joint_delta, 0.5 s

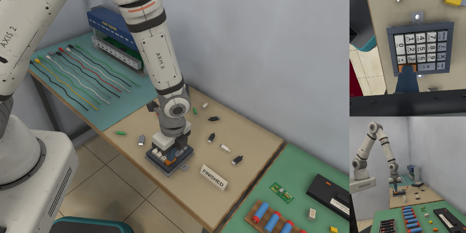R joints 71 35 128 1 17 -124, 194 -381 874, 0 0 -100, 79 -61 0, 0. Torso joints 566. Base. Camera -259 -408 1479, 72 3 -69, 9 -100 4

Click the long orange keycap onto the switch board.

R500523495501484500501 B500500500
